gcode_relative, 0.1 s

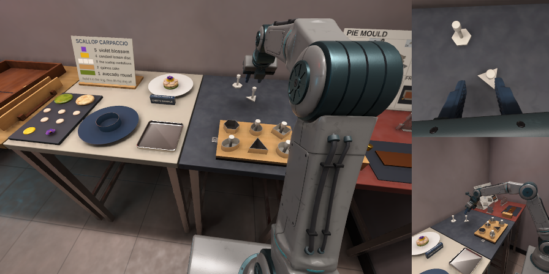R 699 48 115, 53 3 -85, 6 -100 0, 40. Base. Camera 3 160 486, 68 8 -72, 12 -99 0

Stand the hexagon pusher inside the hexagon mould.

G91 G1 X20.1 Y8.7 Z-1.1 A0.0 B-0.2 C1.3 S40.0
